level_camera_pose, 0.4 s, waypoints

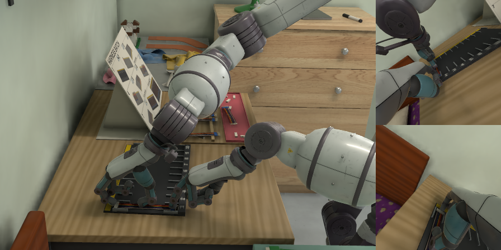R -134 690 995, 1 100 -1, -100 1 4, 32, tips 24 21 133, 24 93 136, 9 54 93. L 54 682 964, -7 100 1, 100 7 -4, 0, tips 44 -96 117, 40 -133 150, 7 -50 81. Base. Camera 697, 1 42 91, 100 -3 0
R467673499501600499400501504032t500500500i500500500m500500500 L513671491493600501600507496000t500500500i500500500m500500500 B500500500

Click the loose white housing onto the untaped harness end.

R464673499509600499400509503023t501501501i502485495 L514674491501600499600499496000i499507502
